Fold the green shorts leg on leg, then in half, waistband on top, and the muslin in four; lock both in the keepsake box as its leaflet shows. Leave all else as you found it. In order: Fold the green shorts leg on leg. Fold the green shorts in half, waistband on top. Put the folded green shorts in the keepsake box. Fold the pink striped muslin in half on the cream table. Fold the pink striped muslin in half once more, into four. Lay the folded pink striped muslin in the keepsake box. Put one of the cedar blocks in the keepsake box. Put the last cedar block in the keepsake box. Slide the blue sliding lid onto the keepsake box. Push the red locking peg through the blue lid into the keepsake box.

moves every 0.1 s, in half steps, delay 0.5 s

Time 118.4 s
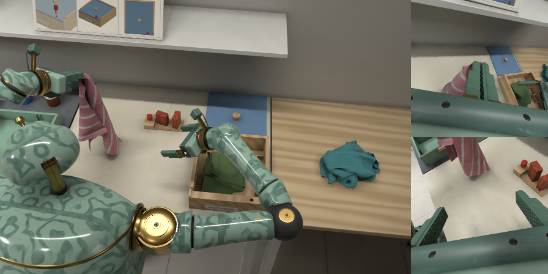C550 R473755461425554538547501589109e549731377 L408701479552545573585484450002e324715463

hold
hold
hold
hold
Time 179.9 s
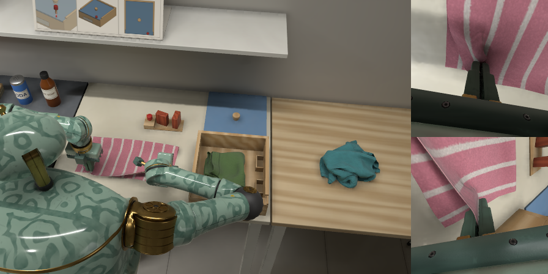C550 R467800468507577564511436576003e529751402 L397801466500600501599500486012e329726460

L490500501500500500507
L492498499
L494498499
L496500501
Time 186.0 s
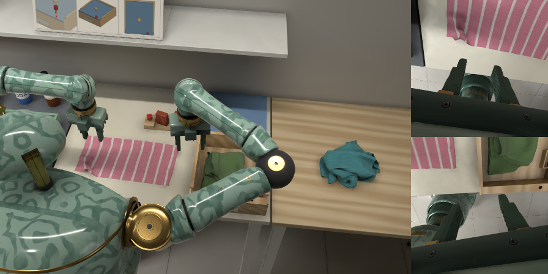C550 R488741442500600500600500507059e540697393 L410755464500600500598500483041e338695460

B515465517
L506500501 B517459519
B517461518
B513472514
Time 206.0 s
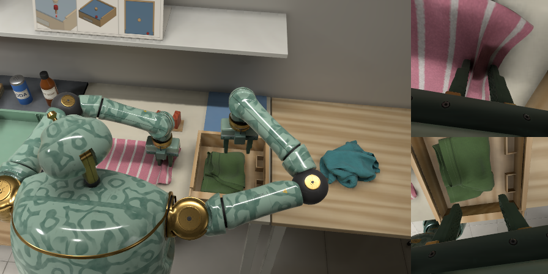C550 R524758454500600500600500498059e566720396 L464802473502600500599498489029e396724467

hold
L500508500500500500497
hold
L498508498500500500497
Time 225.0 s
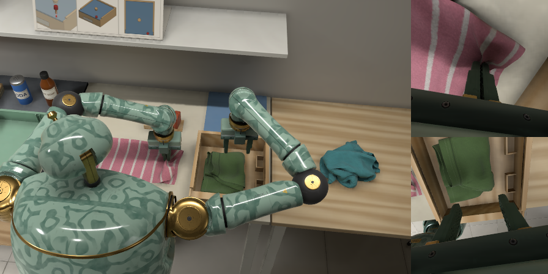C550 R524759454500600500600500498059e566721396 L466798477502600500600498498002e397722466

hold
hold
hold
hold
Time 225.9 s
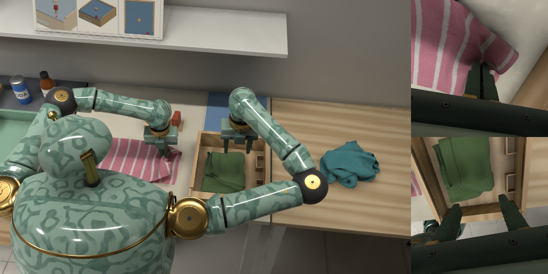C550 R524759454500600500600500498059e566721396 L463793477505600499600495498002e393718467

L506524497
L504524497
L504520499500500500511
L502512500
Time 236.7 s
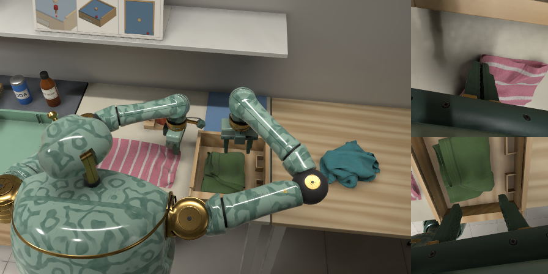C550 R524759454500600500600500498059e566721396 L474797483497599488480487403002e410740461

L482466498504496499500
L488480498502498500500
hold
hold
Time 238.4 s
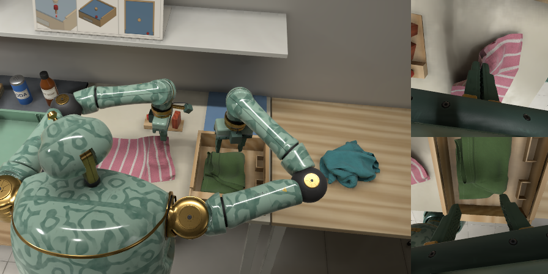C550 R517759455490599502598510516062e566721398 L464776482499600496486496401002e395725468

R462500505510474517504 L477476495
R463502507512474517500 L477476495
R463502507514474516500 L475476495502500500500
R461504507514474516500 L475476493
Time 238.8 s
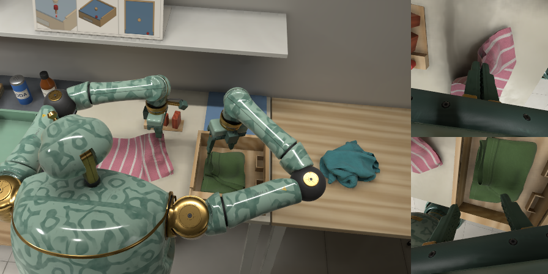C550 R510759456480598502592518535065e565722400 L459771481499600497486497401002e390722468

R460506505515474518503 L473476493500498500500
R460506505515474518500 L473478493500498500500
R463508507514474516500 L473478493
R461508507514474516500 L471478492
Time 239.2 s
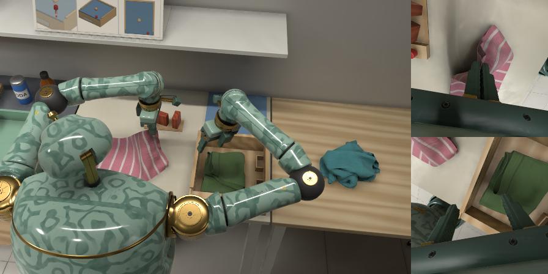C550 R502759458468594505581525553069e565724401 L455767480499600498487498401002e385718469

R460508505514474516504 L471480492
R458508505516476518500 L471480494500498500500
R457508508518478518500 L471482494
R459508509518480516500 L471484494
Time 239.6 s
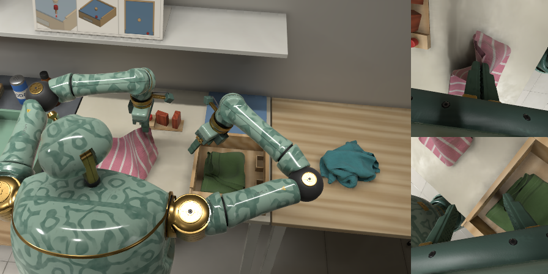C550 R493760459455589507565528570072e565726402 L449762479500600499488499401002e379714469

R459510507518480514500e496508513 L471484496502500502500
R459510507520482514500 L473486495
R459510507520482514503 L475486493
R461510509518484514500 L475488493
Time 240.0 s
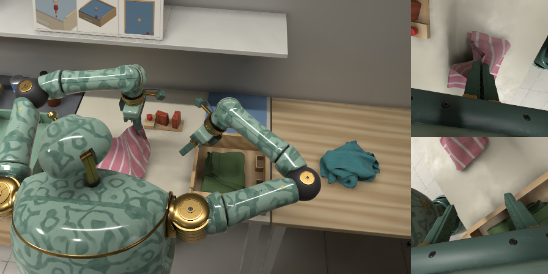C550 R485762461443582507548526584076e565729404 L443758478500600499489499401002e373711469

R463510509518484514500 L475490497
R465510507516486512500 L475490497
R465510507515486510500 L475490497
R465510507513486510500 L477492495
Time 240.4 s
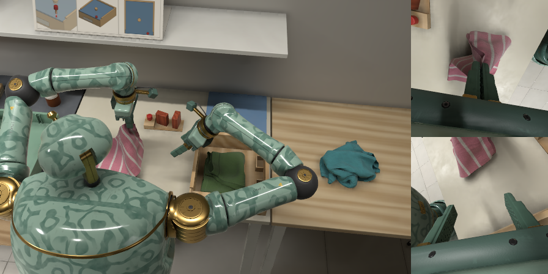C550 R476765463433574509533518593076e564732407 L437755477500600500489500401002e367708468

R471508506513488510500 L479494497
R482504502 L488496498
hold
R500500498500500500500
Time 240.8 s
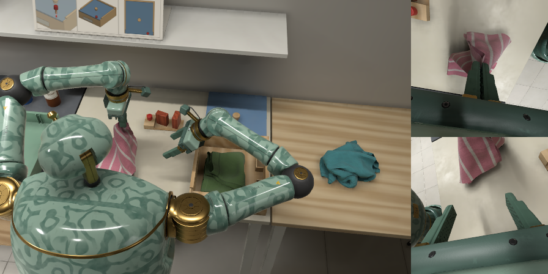C550 R468767465426566509520509597079e563736410 L432753476500600500489500401002e362707467

hold
hold
hold
hold
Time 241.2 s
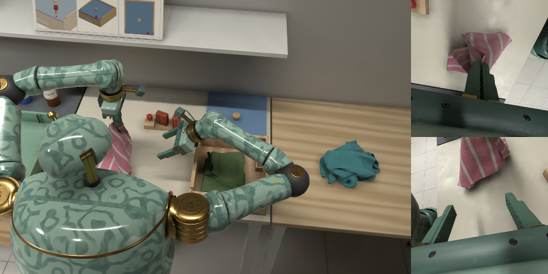C550 R463768466422562509513503599079e561740414 L429752475500600500489500401002e358706466

hold
hold
L502498498500508500500
L501498496500518500500
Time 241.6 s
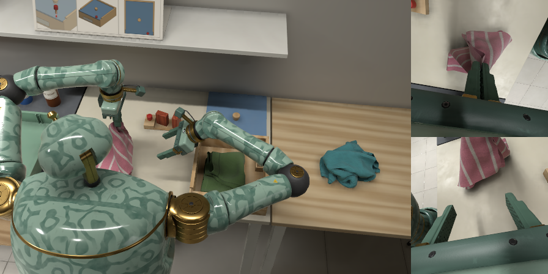C550 R463769466422562508513503599079e561740414 L429752475499600500489500401002e358706466

L503498496500522500500
L503500496500526500500
L503500496500528500500
L503500496500530500500
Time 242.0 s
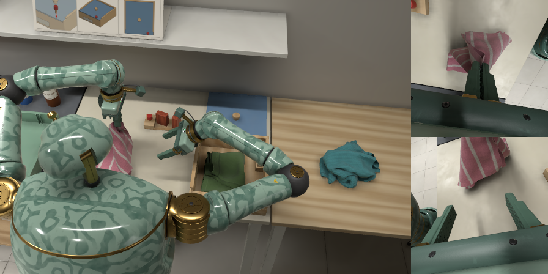C550 R463769466422562508513503599079e561740414 L429752475499600500488500401002e358706466

L503498496500530500500
L503498494500532500500
L505498493500534500500
L505498495500536500500
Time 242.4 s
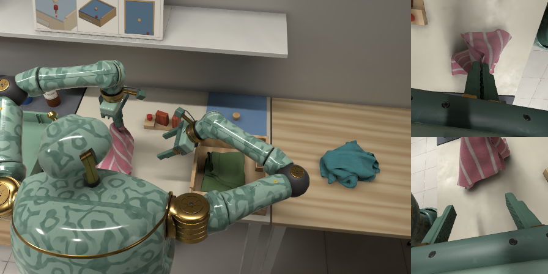C550 R463769466422562509513503599079e561740414 L429752475499600500471500404002e359707467

L505500495500536500500
L505500493500536500500
L503500494500536500500
L503498494498536500500e509522507
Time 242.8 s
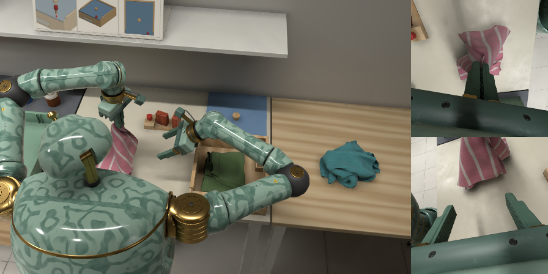C550 R463769466422562508513503599079e561740414 L430752474500600500450500413002e360710468

L503500496498534500500
L505500495500532500500
L505498495500532500500
L503498494500532500500
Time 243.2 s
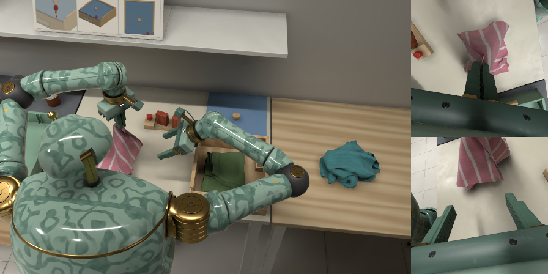C550 R463769466422562508513503599079e561740414 L431752473500600500429500430002e361713469

L503500496500528500500
L503500496500526500500
L503498496500524500500e500492498
L501498496500522500500
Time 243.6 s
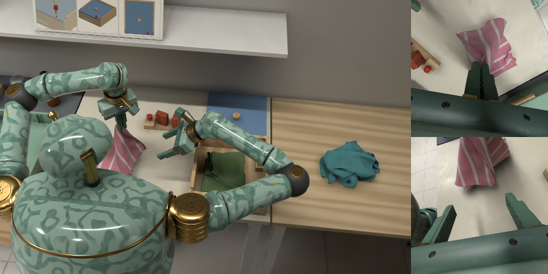C550 R463769466422562508513503599079e561740414 L432752472500600500414500449002e363717470

hold
L500500498500504500500
hold
hold
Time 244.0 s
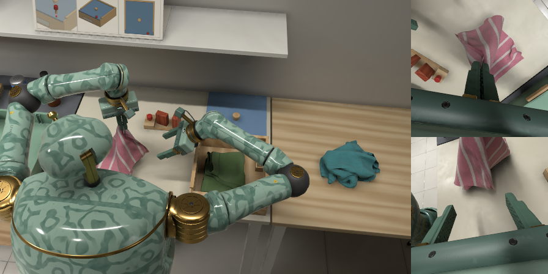C550 R463769466422562508513503599079e561740414 L433752471500600499405500469002e365719470

hold
hold
hold
hold
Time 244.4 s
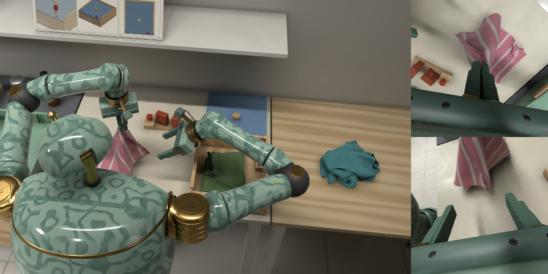C550 R463769466422562508513503599079e561740414 L433752471500600500403500476002e365718470

hold
R491502507501498496492
R484506514501498494481
R476510517501498492500
R476512517501500490493
R476516515501500490500
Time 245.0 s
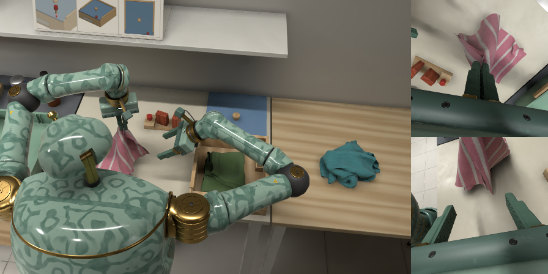C550 R463769466422562508513503599079e561740414 L433752471500600500403500476002e365718470

R476518513501498492495
R477518511
R481518509501498496500
Re493496511
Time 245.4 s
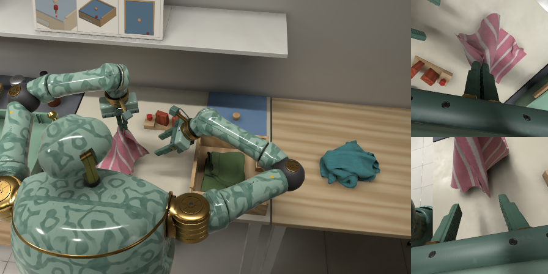C550 R459770469425565508512502599053e558740418 L433752471500600500403500476002e365718470

R496502501
hold
hold
R490508499
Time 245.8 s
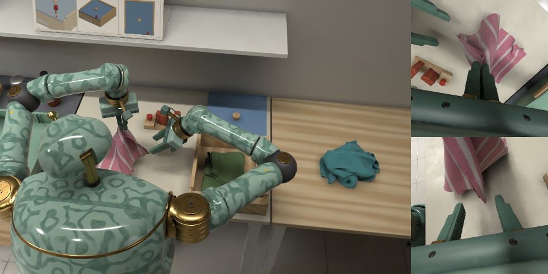C550 R454774471428569507511501599048e554740425 L433752471500600500403500476002e365718470

R480516501
R474520501
R472522504
R470526502
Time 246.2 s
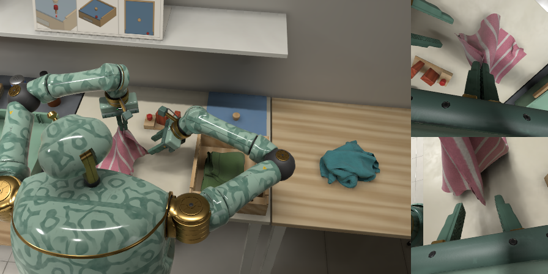C550 R453775472429570507510501599048e553740427 L433752471500600500403500476002e365718470

R470530502
R470530502
R472528502
R476524501
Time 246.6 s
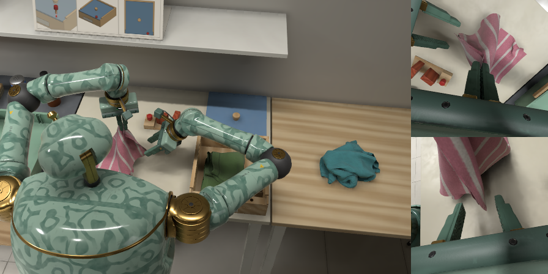C550 R449779472428570507510501599048e551741429 L433752471500600500403500476002e365718470

R480520501
R488512498
hold
hold
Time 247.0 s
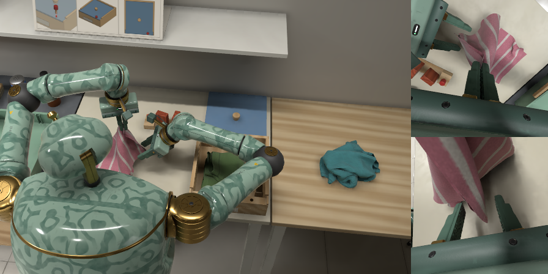C550 R443785473428569507510501599048e546745434 L433752471500600500403500476002e365718470

hold
R500500500
hold
hold
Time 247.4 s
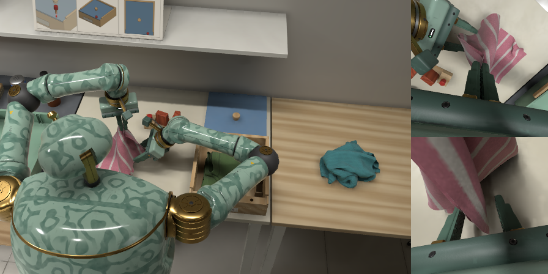C550 R439789473428569507510501599048e543747436 L433752471500600500403500476002e365718470

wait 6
R502498498502500500488
R502498498502500500476
R502498500500500500500
R500498500
hold
hold
R500498498500500500489
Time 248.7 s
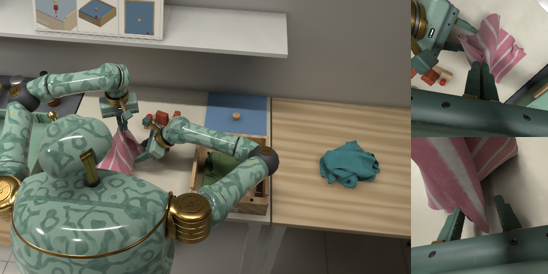C550 R439789473428569507510500599048e544747436 L433752471500600500403500476002e365718470

hold
hold
hold
R500500500500500500494
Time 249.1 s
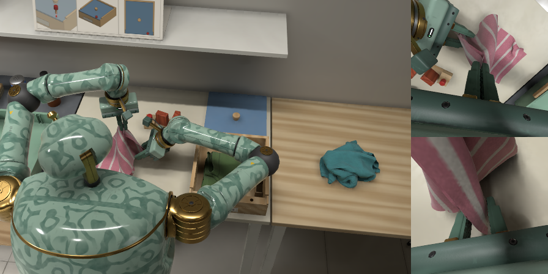C550 R440789473428569507510500599024e544747436 L433752471500600500403500476002e365718470

R500500500500500500494
R500500498500500500495
hold
hold
hold
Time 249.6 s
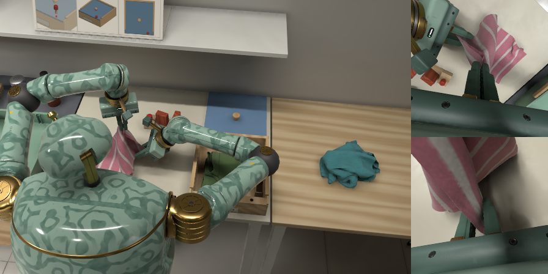C550 R440789473428569507510500599004e544747436 L433752471500600500403500476002e365718470

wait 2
R499496496496506499500 L501498504500504500500
R501492492492510499500 L501500510500506500500
R501490490488512498500 L502500512500506500500
R501492490486514498500 L504500512500506500500
R500492488486514498500 L504500514500508500500
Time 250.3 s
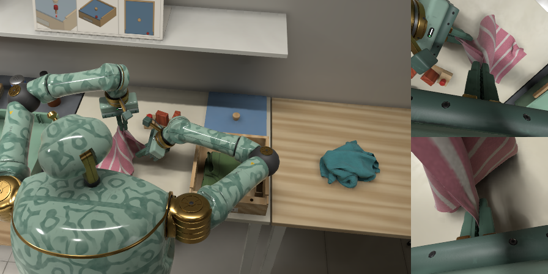C550 R440789473428569507510500599002e544747436 L433752471500600500403500476002e365718470

R502492488486516498500 L504500514502508500500
R502490488485516496500 L506500513502508500500e504496499
R502490488485516496500 L506502513500508500500e506492499
R502490488484516498500 L506502515500508500500
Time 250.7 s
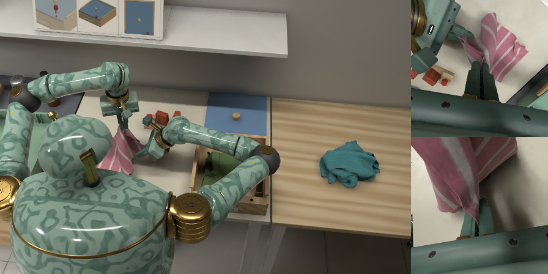C550 R440788472430571508516506598002e544746436 L433752473500600499402500479002e365718470

R503490490484518498500 L508502515500508500500
R504490487481518496500 L508502515500508500500
R504490487481518496500 L508502513502510500500
R505490489483520496500e498474502 L508504515502510498500
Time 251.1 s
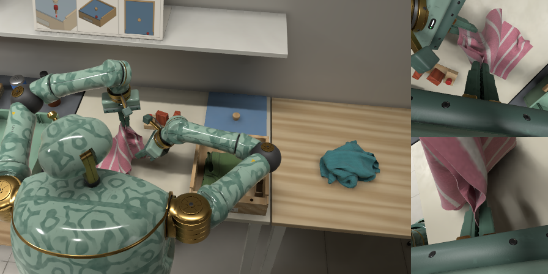C550 R440786470432573508528516595002e544743436 L434752476500600500401500484002e366719470

R505490489483522496500 L510504515500508498500
R505490489483522496500 L512506515499508496500
R507492489483522496500 L514508514501508496500
R507490489483522494500 L516512516501508496500
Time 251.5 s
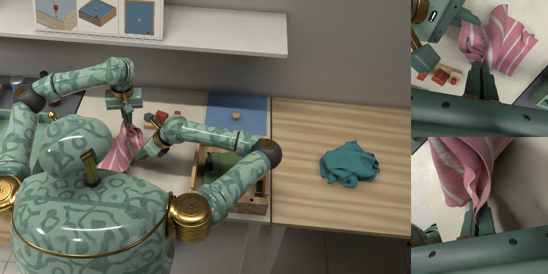C550 R441784467435575507540526588002e545739437 L436753480500600499400500490002e368719471

R509490489483522494500 L516512514499508496500
R509490489481522496500 L518514514499508496500
R509490491483522496500 L520514514501508496500
R511492491483524496500 L522516511501508496500
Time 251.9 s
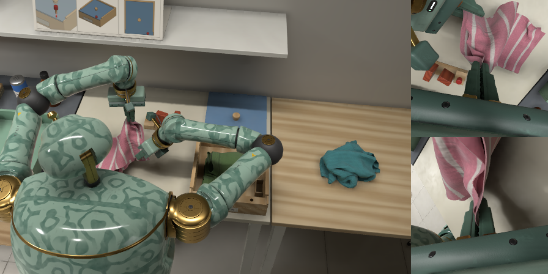C550 R442782465438578507554535577002e545734437 L438754483501600500400501497002e371722471

R511492491483524496500 L522516511501508494500
R511494492483522496500 L523516509499508494500
R513496492483522494500 L523518509499508496500
R515496494485522494500 L527516507501504496500
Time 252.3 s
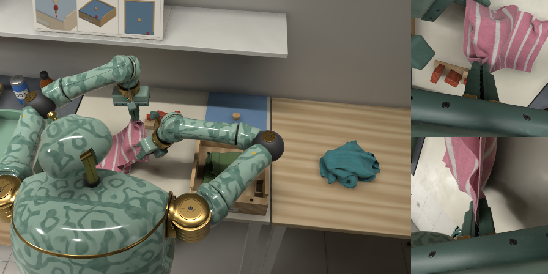C550 R444781463442581507567542562002e545730437 L442757486504600499400504503002e374727472

R515496494485524494500 L529518506501502494500
R516496496487524494500 L533518506501500494500
R518498496487522494500 L535520505499500494500
R522498495487522494500 L539520505501500494500e535530489
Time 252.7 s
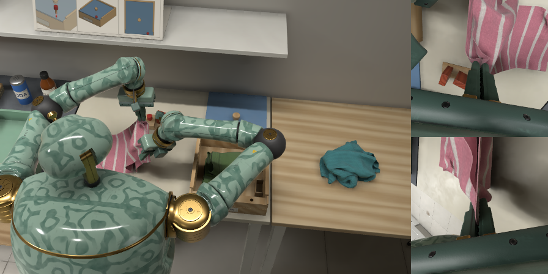C550 R446779461446584506577546544002e545726436 L446760489508600499401508509002e378732472

R524498495487522494500 L541522503501500494500e537532489
R524498495489520493500 L540522501501500494500
R523500493489518495500 L540522501
R527500492492516497500 L542520500501500494500
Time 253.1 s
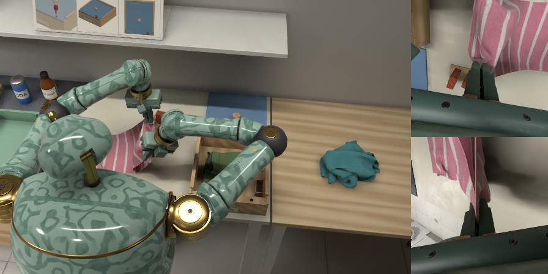C550 R450779461451587506585546525002e545722435 L453764491511599498401512511002e383737471

R531502492494514499500 L546520498501500492500
R537508491496510499500 L548520498501498492500
R541512491496508499500 L552522497501498494500
R545514490496506501500 L554520497503500494500
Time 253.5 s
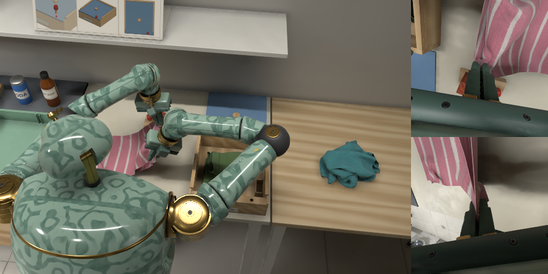C550 R454779460456590505590544507002e546719433 L461769492516599498402516511002e391742469

R543514490496506501500 L548520498503500494500
R527510492 L530512498
hold
hold
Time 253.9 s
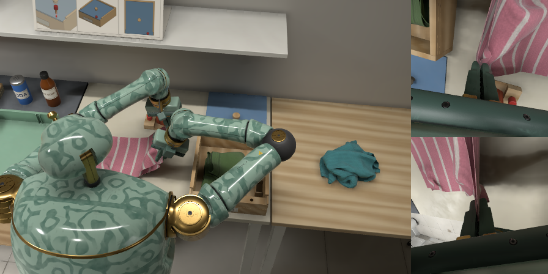C550 R461779459458591505590542495002e551720428 L471774491520598496403520511002e399746465

hold
hold
hold
hold
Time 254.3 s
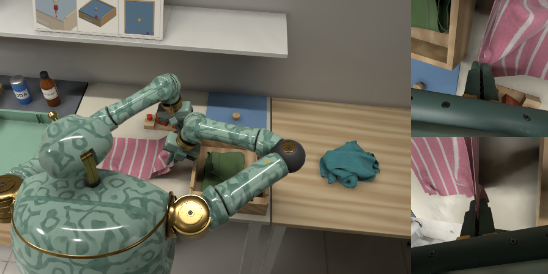C550 R470782459458591504590542490002e556723422 L481778490523597496403523511002e406747462

R490490497501500496500 L485488506
R480480501501500494500 L471478508503498504500
R470476502499498490500 L461472507503498506500
R468478502499498490500e464458535 L458474505503500506500
R466478500501500490500e458458536 L454476506501500506500
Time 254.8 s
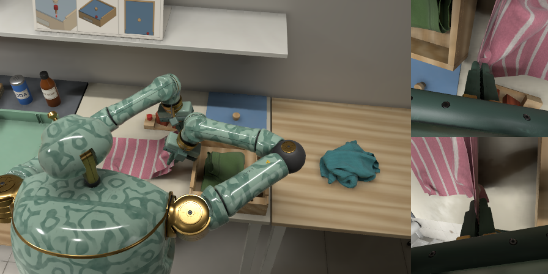C550 R470783459458591504590542490002e556723422 L481778490523597497403524511002e406747462

R464480503500500488500 L450478507501500506500
R460484503498500486500 L447482509503500506500
R456488502498498484500 L445486509503500506500
R452488502500498484500 L441488508501500506500
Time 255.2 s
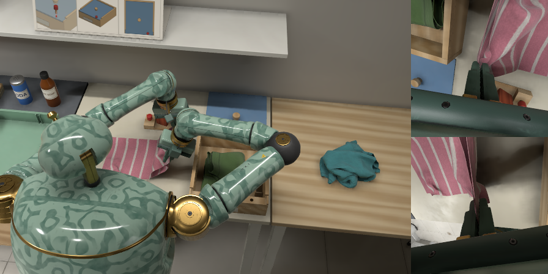C550 R466779459463593503592537490002e552719426 L475773491521598497403521510002e403746464

R450490503500498482500 L437490508
R450492503500500482500 L435492509
R448496503499500480500 L433498509e443508510
R450504503497500480500 L435506509e442518506
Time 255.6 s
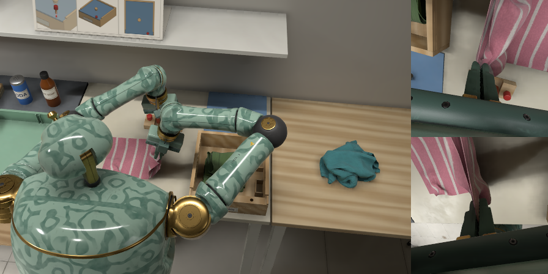C550 R458776460472596503595528489002e543711434 L465770492517598498402518511002e395743467

R450512503497498480500 L437514508500500498500
R450518503499498480500 L437522510499498494500
R450522503499498480500 L437526510499498494500
R454524500498500482500 L441530508501500494500
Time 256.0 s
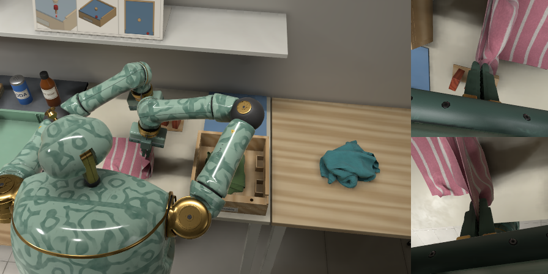C550 R448775461485599502598515489002e527703442 L452768493516599498402516511002e384743470

R456526502498500482500 L444532507501500492500
R458528502500498484500 L448534507501500490500
R460530499500498484500 L451536509501500492500
R464532499500500486500 L454538506501500492500e462552475
